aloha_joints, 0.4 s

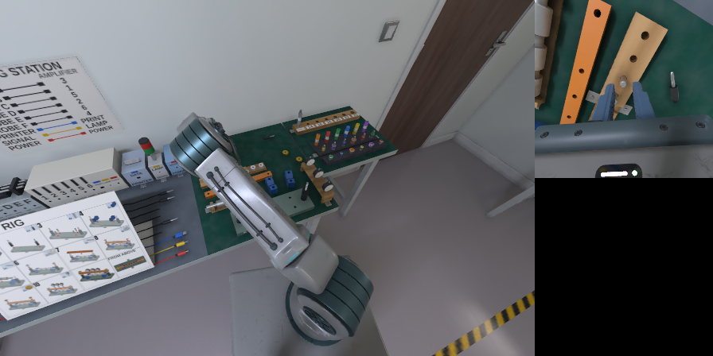R joints -43 61 -32 75 36 54 50, 627 263 68, 0 0 -100, 73 68 0, 24. Torso joints 566. Base. Head -9 52. Camera -2 139 771, 61 -9 -78, -15 -99 0
[-0.753, 1.064, -0.567, 1.310, 0.621, 0.944, 0.874, 0.22, 0.566, 0.000, 0.000, 0.000, -0.149, 0.900]

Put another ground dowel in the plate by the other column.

[-0.740, 1.110, -0.545, 1.299, 0.634, 0.905, 0.868, 0.22, 0.566, 0.000, 0.000, 0.000, -0.146, 0.900]
